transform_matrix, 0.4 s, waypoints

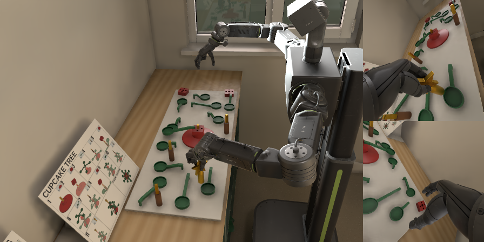R 522 -380 215, 0 0 -100, 91 42 0, 72, tips 12 -3 105, 20 81 105, 6 81 105, -8 33 55, -18 33 50. L 443 311 127, 1 0 -100, -63 78 0, 5, tips 13 -28 105, 20 -47 105, 6 -45 106, -8 -35 47, -18 -35 43. Base. Camera 249 1221 991, 22 -79 -57, -97 -21 -8
right matrix: -0.419 0.908 -0.004 0.522 0.908 0.419 0.001 -0.380 0.003 -0.003 -1.000 0.215; gripper: 0.072; thumb: 0.012 -0.003 0.105; index: 0.020 0.081 0.105; middle: 0.006 0.081 0.105; ring: -0.008 0.033 0.055; little: -0.018 0.033 0.050
left matrix: -0.776 -0.630 0.005 0.443 -0.630 0.776 0.000 0.311 -0.004 -0.004 -1.000 0.127; gripper: 0.005; thumb: 0.013 -0.028 0.105; index: 0.020 -0.047 0.105; middle: 0.006 -0.045 0.106; ring: -0.008 -0.035 0.047; little: -0.018 -0.035 0.043
base: 0.000 0.000 0.000

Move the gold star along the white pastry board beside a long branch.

right matrix: -0.418 0.908 -0.004 0.522 0.908 0.418 0.001 -0.380 0.002 -0.004 -1.000 0.215; thumb: 0.013 -0.003 0.105; middle: 0.005 0.082 0.105; little: -0.017 0.033 0.050
left matrix: -0.881 -0.473 0.003 0.410 -0.473 0.881 0.000 0.410 -0.003 -0.001 -1.000 0.111; gripper: 0.000; thumb: 0.015 -0.045 0.099; index: 0.018 -0.039 0.103; middle: 0.005 -0.035 0.101
